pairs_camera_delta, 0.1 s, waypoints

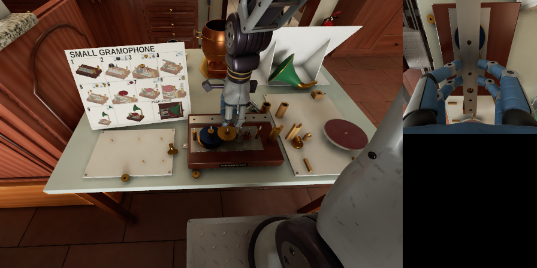R 92 -52 549, -1 61 79, -5 -79 61, 25, tips 19 -21 145, 18 21 146, -18 21 146, -18 -21 146. Base. Head -3 53. Camera 554, 0 -61 -79

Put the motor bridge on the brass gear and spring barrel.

position x=+0 y=+4 z=+6 rotation rx=+0.2 ry=+0.3 rz=+0.4 grip=-15 thumb thumb_x=+0 thumb_y=+26 thumb_z=-13 index index_x=+0 index_y=-38 index_z=-20 middle middle_x=+0 middle_y=-39 middle_z=-21 ring ring_x=+0 ring_y=+38 ring_z=-20 | base forward=+0 left=-1 turn_left=+0.0
